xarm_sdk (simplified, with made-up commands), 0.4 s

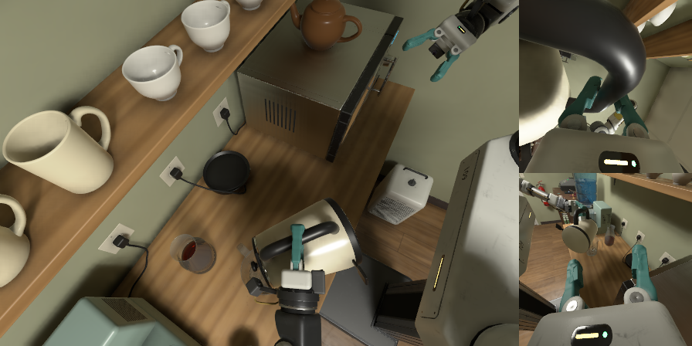R 312 -290 470, 41 89 -19, 89 -34 32, 72. L 378 135 383, 45 -89 9, 11 16 98, 14. Camera 354 248 837, 29 -36 -89, -86 -51 -7
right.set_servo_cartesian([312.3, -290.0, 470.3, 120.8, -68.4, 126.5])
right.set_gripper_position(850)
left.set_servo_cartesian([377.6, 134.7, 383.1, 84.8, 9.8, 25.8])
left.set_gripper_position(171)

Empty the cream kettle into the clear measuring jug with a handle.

right.set_servo_cartesian([311.7, -290.2, 470.4, 120.6, -68.4, 126.7])
left.set_servo_cartesian([388.4, 146.6, 389.7, 82.2, 14.8, 26.7])
left.set_gripper_position(3)
